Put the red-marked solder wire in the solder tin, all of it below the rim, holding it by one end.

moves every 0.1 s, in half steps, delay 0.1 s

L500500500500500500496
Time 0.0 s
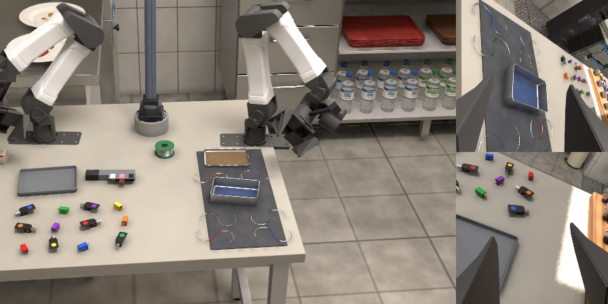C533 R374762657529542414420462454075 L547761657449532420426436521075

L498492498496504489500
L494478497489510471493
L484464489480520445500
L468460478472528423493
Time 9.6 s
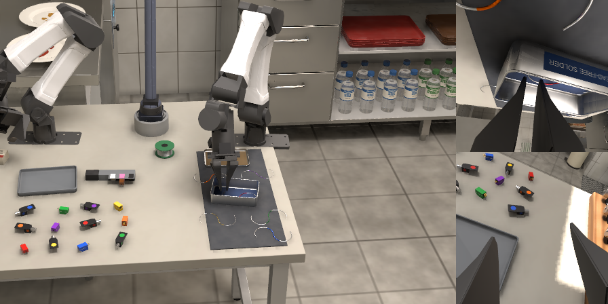C533 R374762657529542414420462454075 L508786647506585448600496504013

L494408529
L497404540500500500540
L498408542502500500540
L499418538
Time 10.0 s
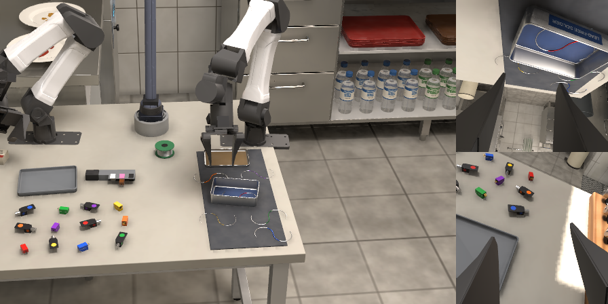C533 R374762657529542414420462454075 L507769653505585447600496504075

L499444526
hold
hold
hold
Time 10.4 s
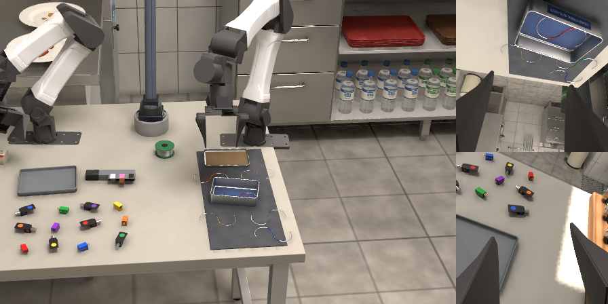C533 R374762657529542414420462454075 L507762656505585448600497503075

hold
hold
hold
hold
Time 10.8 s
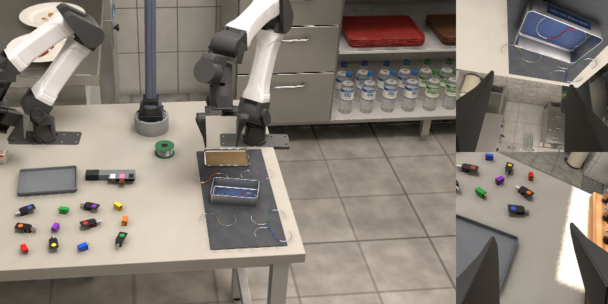C533 R374762657529542414420462454075 L507762656505585448600497503075

hold
hold
hold
hold
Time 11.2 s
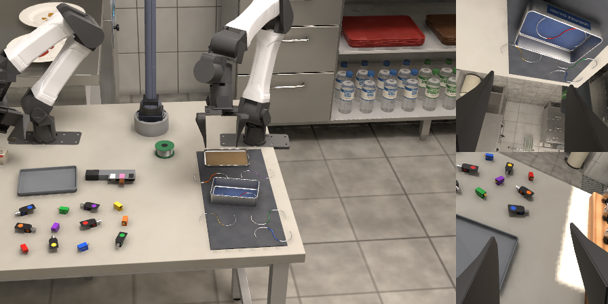C533 R374762657529542414420462454075 L507762656505585448600497503075

done
